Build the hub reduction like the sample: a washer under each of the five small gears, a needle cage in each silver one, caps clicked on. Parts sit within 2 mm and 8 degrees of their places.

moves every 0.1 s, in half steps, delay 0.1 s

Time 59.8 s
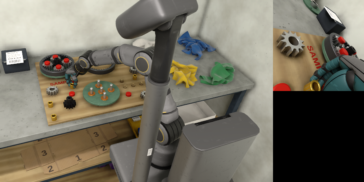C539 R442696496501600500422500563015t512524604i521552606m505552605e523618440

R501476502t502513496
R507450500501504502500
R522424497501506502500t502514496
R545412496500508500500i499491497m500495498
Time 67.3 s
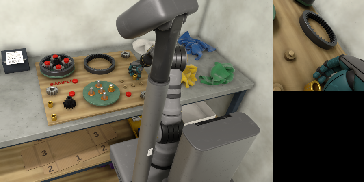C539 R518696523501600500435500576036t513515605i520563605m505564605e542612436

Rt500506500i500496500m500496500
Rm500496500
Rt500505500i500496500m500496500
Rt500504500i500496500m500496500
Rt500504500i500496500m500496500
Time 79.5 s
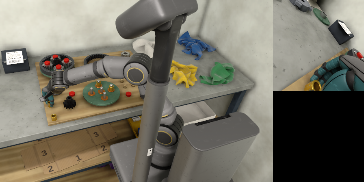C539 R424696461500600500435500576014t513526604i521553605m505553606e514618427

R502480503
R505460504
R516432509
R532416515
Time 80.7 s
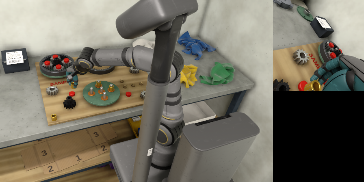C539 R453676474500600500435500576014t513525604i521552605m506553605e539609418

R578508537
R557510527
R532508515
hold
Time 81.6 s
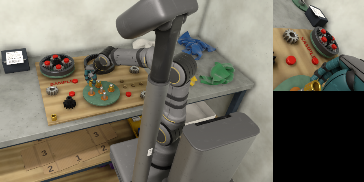C539 R467678480500600500435500576014t513525604i521552605m506553605e544608415

R501520502
R501524502
R500522500
R500518500
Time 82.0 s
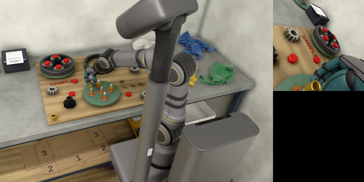C539 R467682480500600500435500576014t513525604i521552605m506553605e543608416

R500518500
R501522502
R503528501t502514496m499492497
R501530502
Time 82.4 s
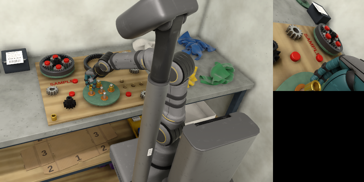C539 R467685480500600500435500576014t513525604i521552605m506553605e542608417

R501528502
R501520502
hold
hold
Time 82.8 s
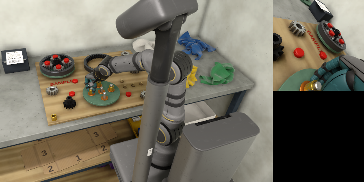C539 R467689480500600500435500576014t514525604i521552605m505553605e541608418

hold
Rt501511497i499495499m500495498
Rt500504499i500498499m500498499
Rt500499500i500501500m500501500
Rt500499500i500501500m500501500
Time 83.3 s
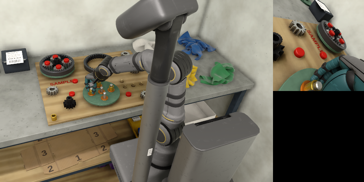C539 R467689480500600500435500576015t514525605i521553605m505553605e541608418

Rt500498500i500502500m500502500
Rt500498500i500502500m500502500
Rt500494500i500506500m500506500
Ri499506500
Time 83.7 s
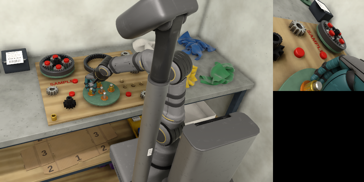C539 R467689480500600500435500576020t514522605i521555605m505556606e541608418

Rt499496500
hold
R501496502
R501480502
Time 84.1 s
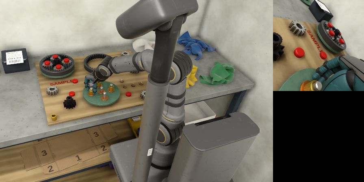C539 R467689480500600500435500576030t513518605i520561605m505560606e541608418

R496462498500498500500t500498500i500502500m500502500
R479452476500492500500t500497500i500503500m500503500
R456454450500482500500
R432466425500474500500
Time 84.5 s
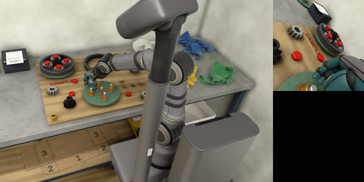C539 R465683478500600500433500574034t513516605i520563605m505563606e543608416

R422480413500470500500
R416492407498468501500
R417498406498466501500
R419504408498466501500
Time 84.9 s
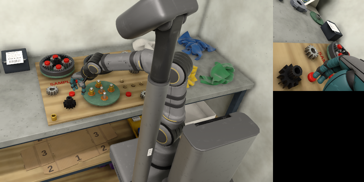C539 R451680463500600500421500561036t513515605i520564605m505563606e540608416

R420508409500466500500
R424516416500468500500
R432526425498470501500
R453536448498474501500
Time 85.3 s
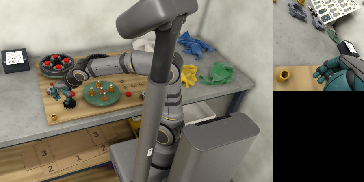C539 R437682448501600501410500544036t513515605i520564605m505563606e533610420

R472540466498480501500
R488528486
R497514495498494501500
hold
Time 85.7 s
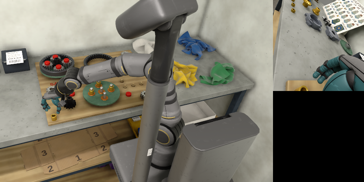C539 R432688441501600500406501534036t513515605i520564605m505563606e529611422

hold
hold
R502510503
R505520504
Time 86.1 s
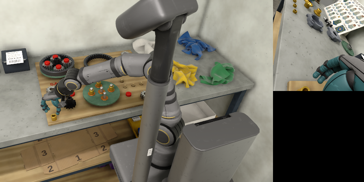C539 R432688441500600500406500533036t513515605i520564605m505563606e529611422

R505532504
R502534503
R501530502
R501524502
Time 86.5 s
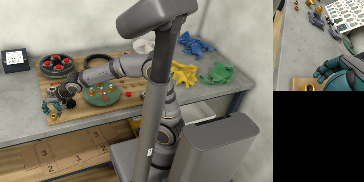C539 R432693442500600500406500533036t513515605i520564605m505563606e527612422

hold
R501506502
hold
Rt500504500i500497500m500496500
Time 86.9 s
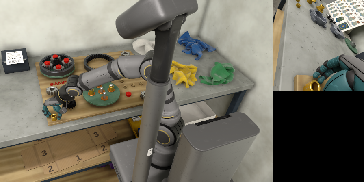C539 R432696442500600500406500533036t513515605i520564605m505563606e526612423

Rt500506500i500495500m500494500
Rt500506500i500495500
Rt500505500i500495500m500494500
Rt500505500i500495500m500494500
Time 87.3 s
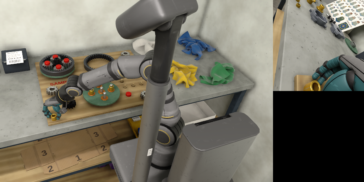C539 R432696442500600500406500533025t513520605i520559605m505558606e526612423

Rt500505500i500495500m500494500
Rt500504500i500494500m500494500
Rt500499500i500494500m500499500
Rt500502500i500499500m500498499
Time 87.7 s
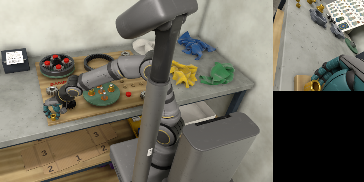C539 R432696442500600500406500533017t513524605i520554606m505553606e526612423

Rt500509498i499498499m500496498
Rt501515496i499497498m500494497
Rt501513496i499496498
Rt501512496i499494498m500493497
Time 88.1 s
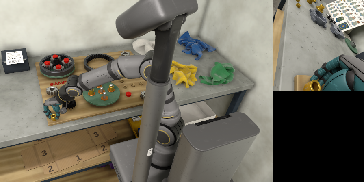C539 R432696442500600500406500533015t513525605i520553605m505552606e526612423

hold
Rt501512497
hold
Ri499493498
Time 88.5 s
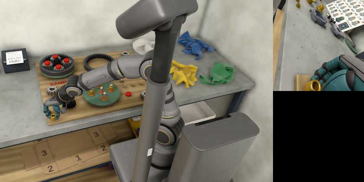C539 R432696442500600500406500533015t513525604i520553605m505552605e526612423

Rt501513496
R501496502t501514496m499493497
R503480501
R505458504m500492497
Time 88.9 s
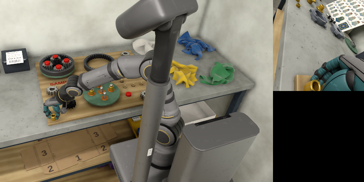C539 R432696442500600500406500533014t513525605i520553605m505552605e526612423

R515432512
R531414520
R553414536
R577428549
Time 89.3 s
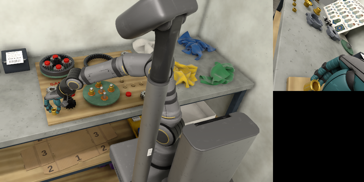C539 R435684444500600500406500533014t513525605i520553605m506552605e534610420

R593454563t501516495i498492498m499492497
R601474567
R606488571
R606496571t502516495
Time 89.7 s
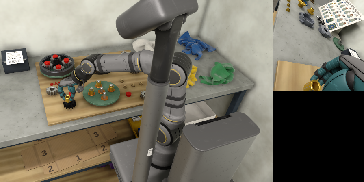C539 R451676454500600500406500533014t513525605i520553605m505551606e545608412

R606500571
R603500570502500499500
R600502565
R591504559
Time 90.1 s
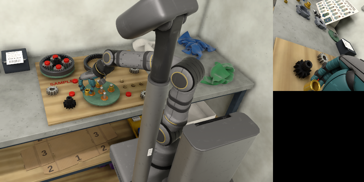C539 R467676464500600500406500533014t513525605i520553605m505551606e549608409

R574510549
R553512536
R531508520
R514504510
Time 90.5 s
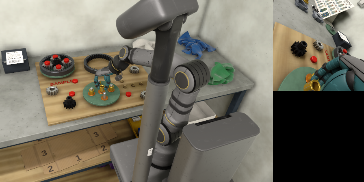C539 R481678474500600500406500533014t513525605i520553605m505551606e552609408

hold
hold
hold
R501510502
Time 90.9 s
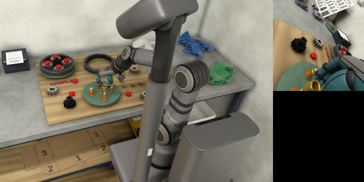C539 R482678474500600500406500533014t513525605i520553605m505551606e552609408

R501520502
R501524502
R501520502t500516495
R501518502
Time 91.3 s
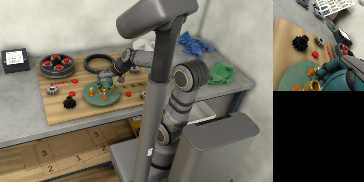C539 R482682474500600500406500533014t513525605i520553605m505551606e552608409

R501518502
R501524502
R501528502
R501530502
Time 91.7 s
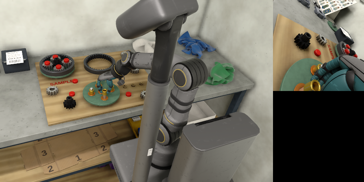C539 R483686474500600500406500533014t513525605i520553605m505551606e551608410

R501528502
R501520502
R501510502
hold
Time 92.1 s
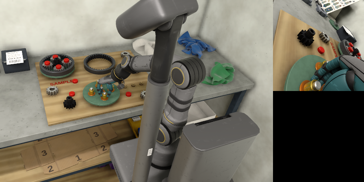C539 R483689474500600500406500533014t513525605i520553605m505551606e550608412

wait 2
Rt501508498i500496499m500496499
Rt500499500i500499500m500499500
Ri500501500m500501500
Rt500499500i499502500m500502500
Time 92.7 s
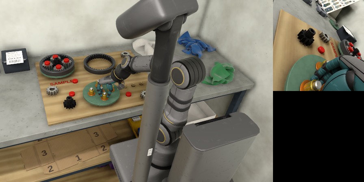C539 R483690474500600500406500533016t513524605i520553606m505552606e550608412

Rt500499500i499503500m500502500
Rt500498500i500503500m500503500
Rt500494499i500506499m500508499
Rt500495500i500505500m500507499
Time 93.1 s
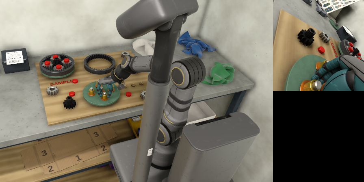C539 R483690474500600500406500533021t513522605i520557606m505555606e550608412

Ri500503500
Rt500499500m500501500
R501490502
R501472502
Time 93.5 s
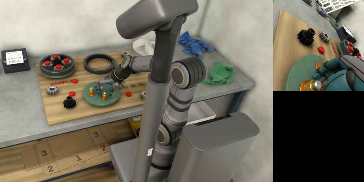C539 R483689474500600500406500533030t512518605i520561606m505561605e550608412

R493448500t500495500i500505500m500505500
R479426497500498500500t500490500i500510500m500511500
R452424489t500485500i500515500m500515500
R423440482t500486500i500514500m500514500
